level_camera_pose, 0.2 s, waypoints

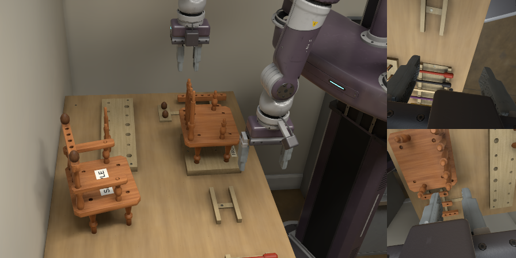R 22 621 1083, 0 100 0, -99 0 -14, 31. L 205 721 819, -1 100 0, 99 1 13, 90. Base. Camera 925, 4 61 79, 100 -6 0
R505655521500600500401500486031 L551680455499600500599501513090 B500500500

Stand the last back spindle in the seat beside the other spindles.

R487664514501600500401501486031 L551680455498600500599502513091
